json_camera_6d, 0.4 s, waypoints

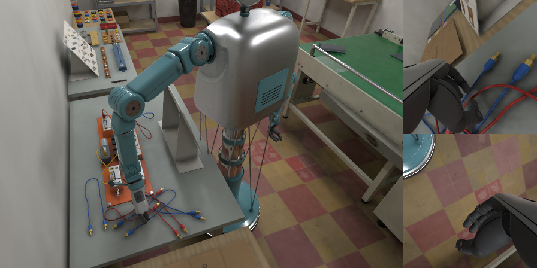R 503 35 1760, 59 79 18, -38 7 92, 25, tips 15 27 124, 21 67 125, 4 67 126. L -239 339 1094, -1 75 66, -48 -59 65, 7, tips 18 -31 106, 18 -63 107, 7 -44 74. Base. Camera 1795, 2 -75 -67
{"right": {"position": [0.503, 0.035, 1.760], "rotation": [-0.713, 0.610, -0.345, -0.384, 0.072, 0.921], "gripper": 0.025, "thumb": [0.015, 0.027, 0.124], "index": [0.021, 0.067, 0.125], "middle": [0.004, 0.067, 0.126]}, "left": {"position": [-0.239, 0.339, 1.094], "rotation": [-0.875, 0.313, -0.368, -0.483, -0.587, 0.650], "gripper": 0.007, "thumb": [0.018, -0.031, 0.106], "index": [0.018, -0.063, 0.107], "middle": [0.007, -0.044, 0.074]}, "base": [0.000, 0.000, 0.000]}

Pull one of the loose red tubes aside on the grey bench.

{"right": {"position": [0.503, 0.035, 1.760], "rotation": [-0.713, 0.610, -0.345, -0.383, 0.072, 0.921], "gripper": 0.025, "thumb": [0.015, 0.027, 0.124], "index": [0.021, 0.067, 0.125], "middle": [0.004, 0.067, 0.125]}, "left": {"position": [-0.240, 0.343, 1.097], "rotation": [-0.875, 0.311, -0.370, -0.483, -0.587, 0.649], "gripper": 0.007, "thumb": [0.018, -0.032, 0.106], "index": [0.018, -0.062, 0.107], "middle": [0.006, -0.044, 0.074]}, "base": [0.000, 0.000, 0.000]}
